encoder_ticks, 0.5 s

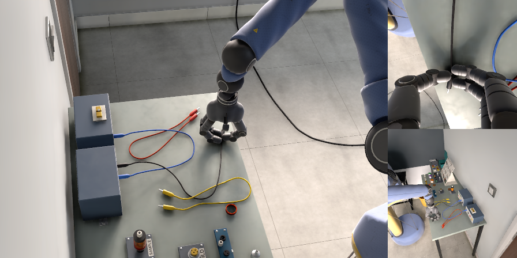R joints 33 121 -51 136 -62 9 147, 319 -638 4, 0 1 -100, 86 -51 0, 1, tips 0 -14 159, 15 7 159, -15 10 160. Torso joints 566. Base. Camera 882 181 1248, -31 -55 -77, -90 42 6
2422,3427,1464,3591,1348,2145,3722,1,0,-14,159,15,7,159,-15,10,160,566,0,0,2048

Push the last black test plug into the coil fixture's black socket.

2426,3452,1503,3592,1328,2192,3669,0,0,-7,155,15,4,157,-15,3,157,566,0,0,2048
